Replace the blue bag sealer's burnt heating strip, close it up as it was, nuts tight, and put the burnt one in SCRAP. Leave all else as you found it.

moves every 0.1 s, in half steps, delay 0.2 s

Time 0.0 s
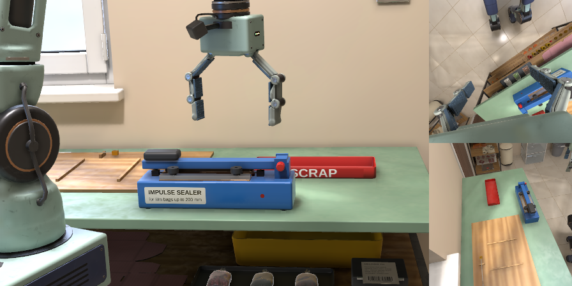C515 R506570551501600500414501550138e438472502

hold
R500496500
R500484500e500484500
R500468500e500466500
R500454500e500456500
R500448500e498456498
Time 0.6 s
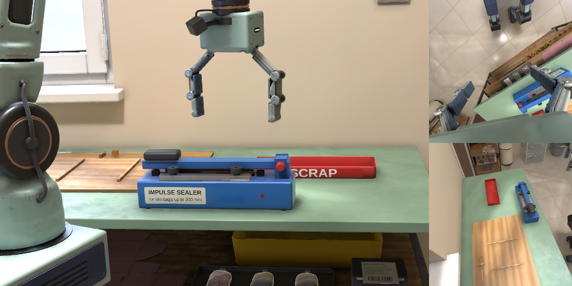C515 R506566551501600500414501550138e438468502

R500448500e498456498
R500458500e500458500
R500460500e500458500
R500460500e500458500
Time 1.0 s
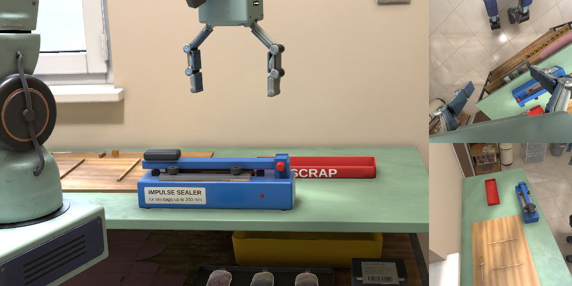C515 R506556551501600500414501550138e438459502

R500460500e500458500
R500460500e500458500
R500466500e502458502
R500480500e502468504
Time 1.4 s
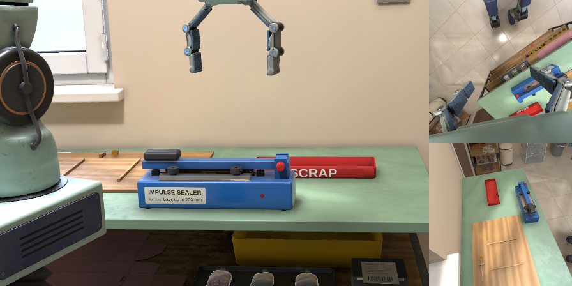C515 R506547551501600500414501550138e438450502

hold
hold
hold
hold
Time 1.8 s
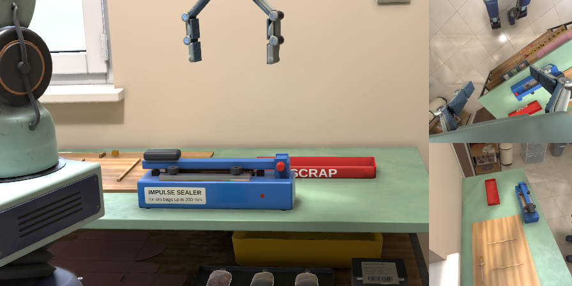C515 R506545551501600500414501550138e438446502

hold
R500500500 B501501501
B505505506
B511511512
B517517518
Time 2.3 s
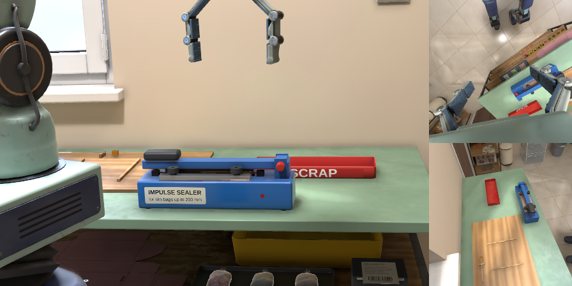C515 R505544552501600500413501550138e438446503

B523523524
B527527528
B530531533
B532534536
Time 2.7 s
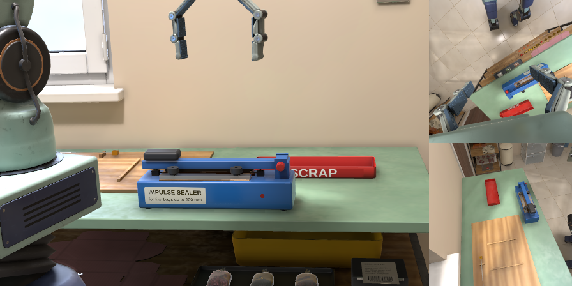C515 R497544570501600500410501544138e433446517

B535537539
B537537539
B537538540
B535536538
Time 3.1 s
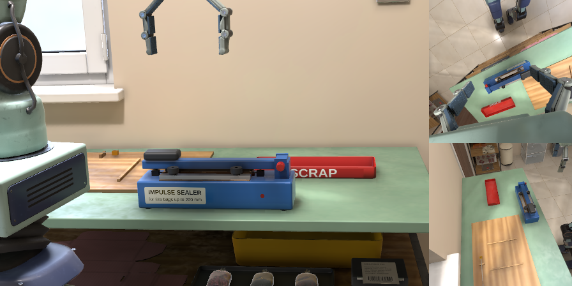C515 R480544599501600500406501533138e423446539

B533535537
B530532533
B527528529
B523523525
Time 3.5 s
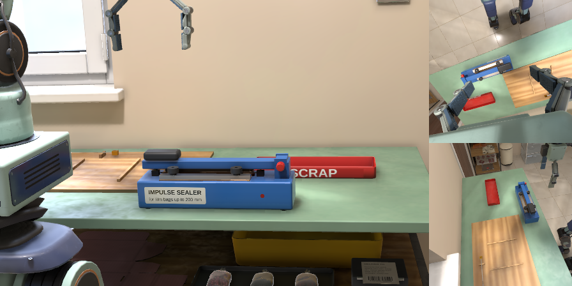C515 R460545625501600500403501523138e410446558

B519518521
B513513515
B507507508
hold
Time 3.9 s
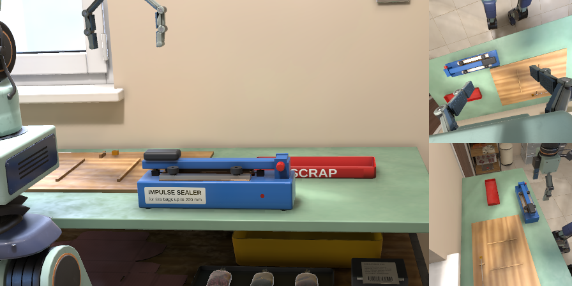C515 R448545639501600500401501517138e402446569

hold
R540518496502500500460
R576536493504500500460
R593544489504500500460
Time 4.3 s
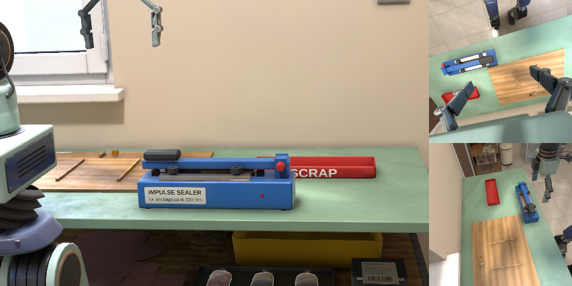C515 R450546639501600501401501516138e403446571

R591542485506500499460
R591542481506502499460
R590544477506502497460
R590544475506500497460
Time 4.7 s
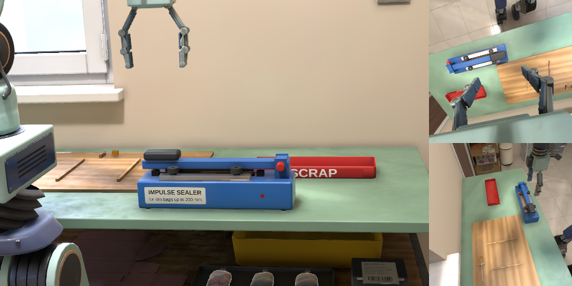C515 R470555636501600504401500516093e411450579

R588542473506500497460
R587544469506500497472
R583546470506500497500
R583548468506500497500
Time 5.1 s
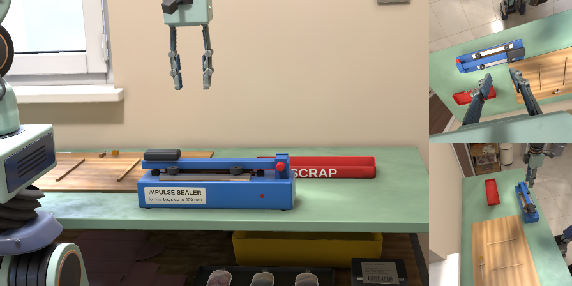C515 R489565630501600507401500516036e422454584

R581548466506500499500
R581548464506502499500
R579550462506502497500
R577554462506500497500
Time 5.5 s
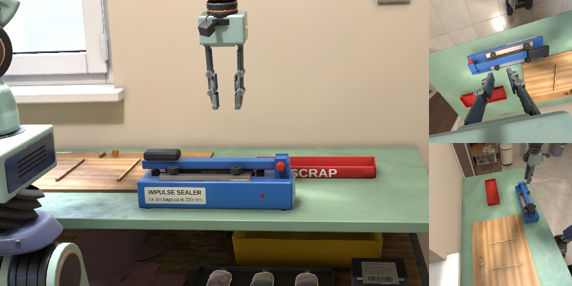C515 R507575622501599511401499517036e436461586

R575558463506500497500
R573562463506500497500
R565562466
R548556475504502498500
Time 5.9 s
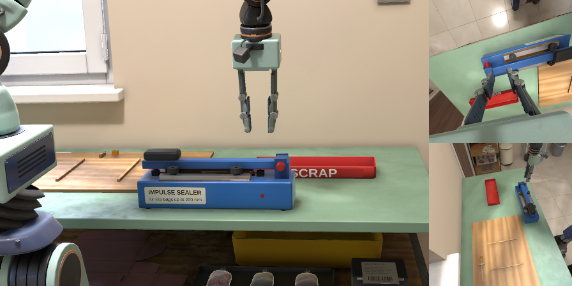C515 R523588614502599515401499516036e450471584

R529548485504502498500
R513526493
R504508498
hold
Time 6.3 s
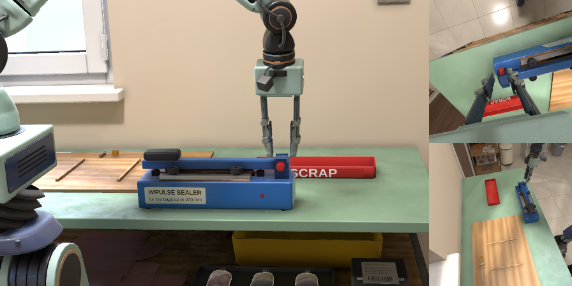C515 R531598610503598517401500517036e458479583

hold
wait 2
R498500502
R498500504
hold
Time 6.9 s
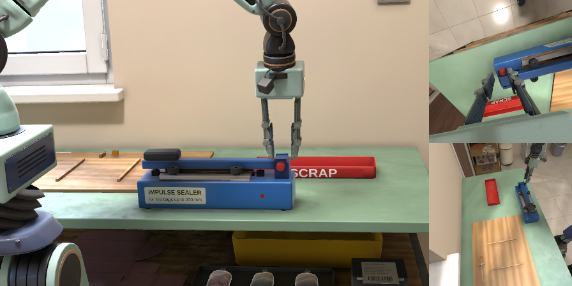C515 R531598610503598517402500517036e458478583

hold
hold
R496504496
R492508497
R494516497500502500500
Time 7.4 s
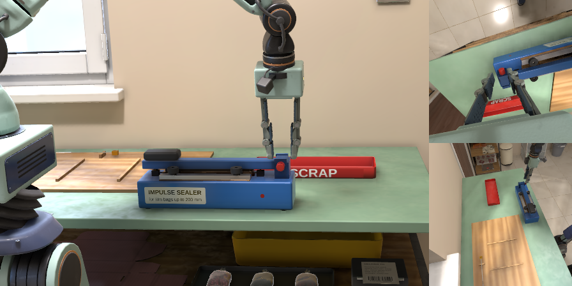C515 R530598611503598517401500517036e458478583

R498522498
R500528500
R500524500
R500516500
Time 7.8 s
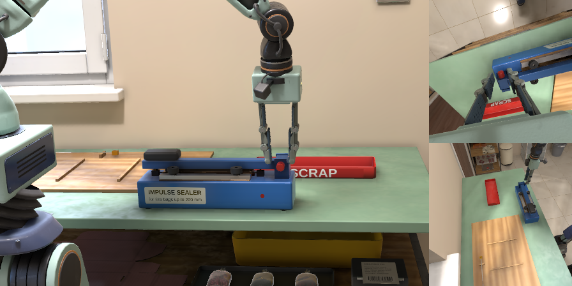C515 R529602610503598517402500518036e459480583

R500508500500500500464
hold
R500500500500498500500
hold
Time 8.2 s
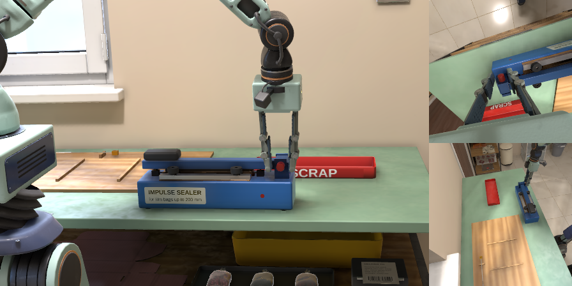C515 R529605610503598517402500518032e460481583

hold
hold
hold
R495500474
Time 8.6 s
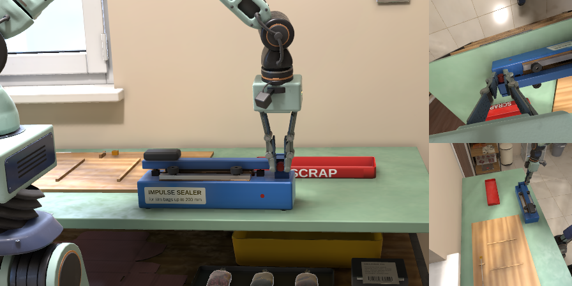C515 R529605610503598517401500517016e460481583

R491500447
R490500435
R494500438
R513508448496500500500
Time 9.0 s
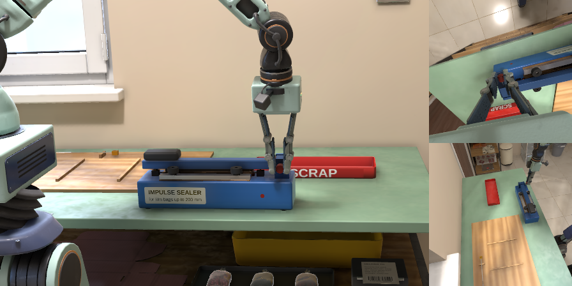C515 R528605603503598517401500517016e460479578

R533518465492500503500
R553528503490500503500
R564532538490500501500
R562536558490500499500
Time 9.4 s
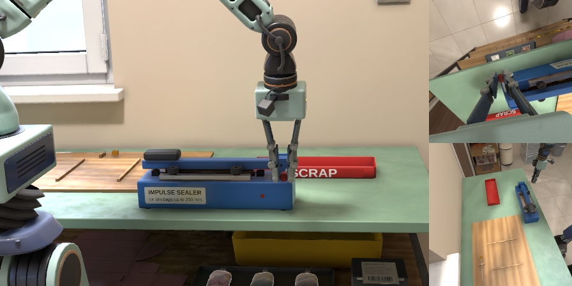C515 R532607593502599514401499517016e465484577

R558542561492500499500
R549554551492500499500
R538562544494500501500
R523552526
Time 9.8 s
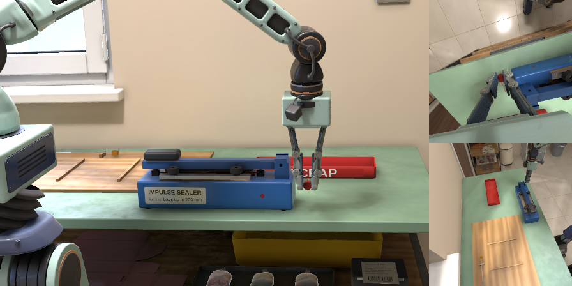C515 R545615605501600507401499517016e472503587

R507534509500500498500
R500518500
hold
R502502500
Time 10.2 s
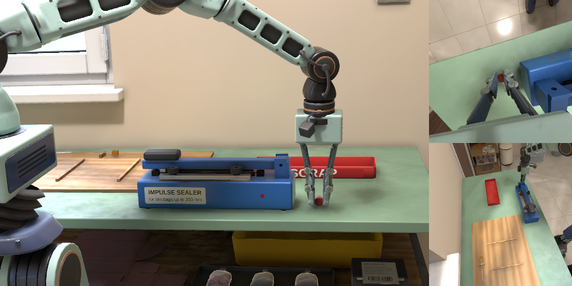C515 R549625610501600504401500517016e474513589

hold
hold
R500502500
R500502500500500500516
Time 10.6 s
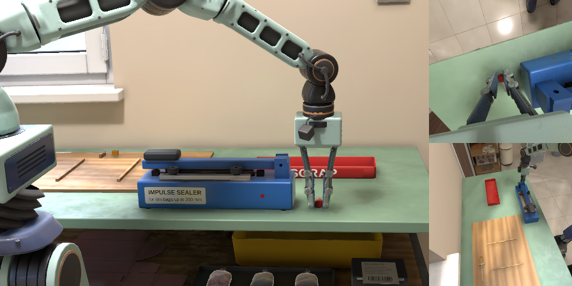C515 R549625610501600505401500517016e474513589

hold
R500502500
hold
R500496500
R500478500
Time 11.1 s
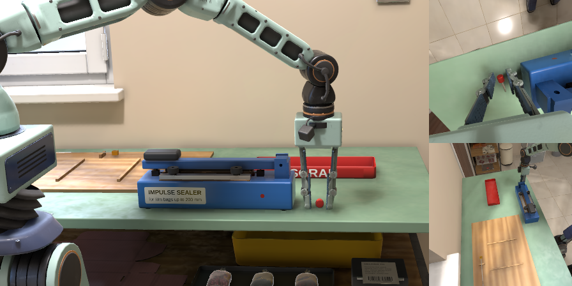C515 R549626610501600505401500517032e474513589

R500456500500496500500
R498428500498468498500e484454502
R492408503498440498514
R485398508498428498500
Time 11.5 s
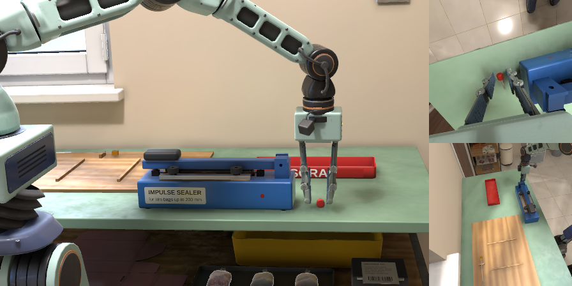C515 R549619610501600505401500513032e472507589

R475402508498424498500
R457412516498424498500
R442424524498424498500
R425448531498424498500
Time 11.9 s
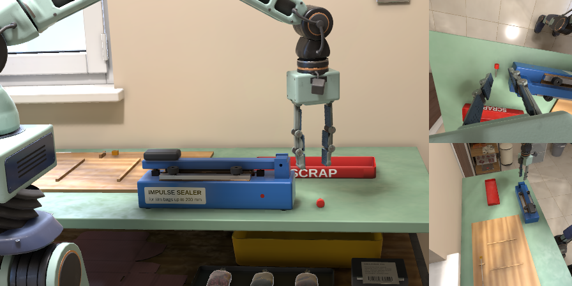C515 R545598611501600503408502460046e466491586

R413478535498426500500
R409508537498426502500
R413526535498428500500
R434538525498440500500
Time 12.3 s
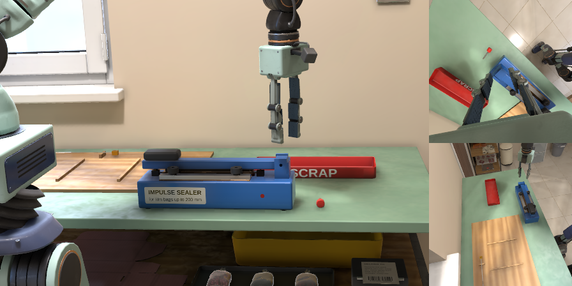C515 R528590618501600502444502417046e456478586

R457538516498454500500
R481526508500476502500
R494510503500492502500
hold
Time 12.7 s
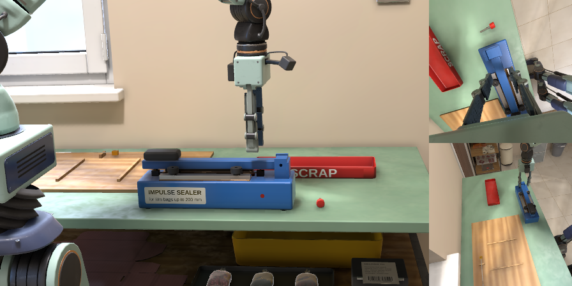C515 R516597623501600500482500402046e454476586

hold
R502504500
R502510500500502500500
R500518500
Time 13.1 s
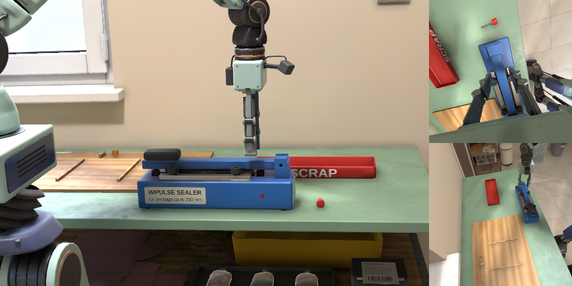C515 R516597623500600500483500401046e455477586

R500526500
R500532500
R500532500
R500520500
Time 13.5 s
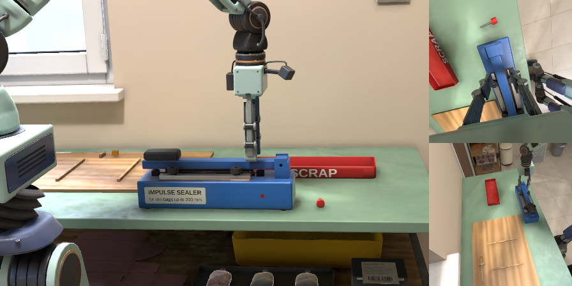C515 R516602623500600500482500402046e456479587

R500508500500500500464
R500502500
hold
hold
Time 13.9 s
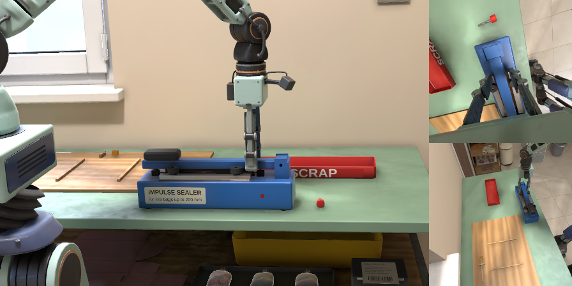C515 R516606623500600500482500402044e457481588

hold
hold
hold
R500478500
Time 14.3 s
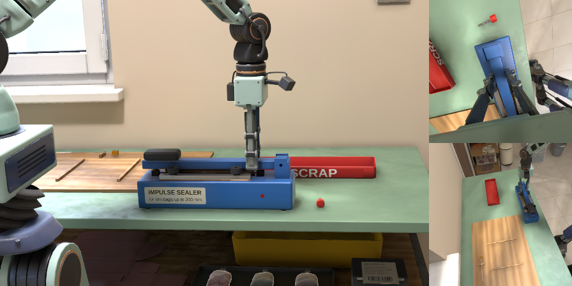C515 R516606623500600500482500402027e457481588

R500456500e482478498
R500442500
R500446500
R502462500
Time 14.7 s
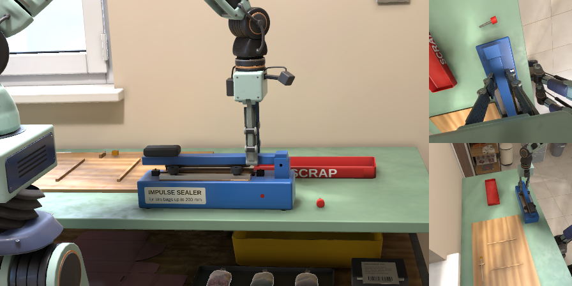C515 R516600623501600500482500402027e454477587

R494478503500498502500
R466480523
R434476545
R413486559
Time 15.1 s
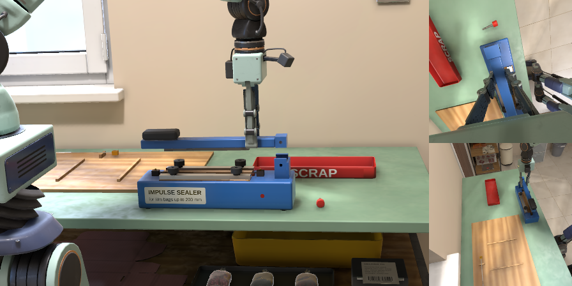C515 R515593624501600500483500401027e451473587

R412500563498500504500
R412512563
R410516563
R409520561
